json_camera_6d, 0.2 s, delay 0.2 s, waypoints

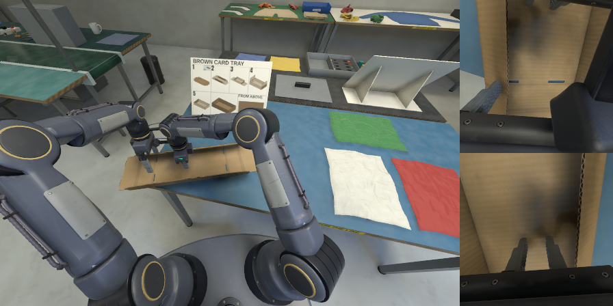R -197 45 742, 0 62 78, -17 -77 61, 28. L -327 29 698, 3 75 66, 15 65 -75, 110. Base. Camera 624, 0 -62 -78
{"right": {"position": [-0.197, 0.045, 0.742], "rotation": [-0.986, 0.131, -0.106, -0.169, -0.773, 0.611], "gripper": 0.028}, "left": {"position": [-0.327, 0.029, 0.698], "rotation": [0.988, -0.119, 0.098, 0.152, 0.648, -0.747], "gripper": 0.110}, "base": [0.000, 0.000, 0.000]}

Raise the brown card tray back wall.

{"right": {"position": [-0.195, 0.051, 0.750], "rotation": [-0.986, 0.136, -0.102, -0.169, -0.770, 0.616], "gripper": 0.028}, "left": {"position": [-0.328, 0.018, 0.697], "rotation": [0.988, -0.120, 0.093, 0.148, 0.623, -0.768], "gripper": 0.110}, "base": [0.000, 0.000, 0.000]}
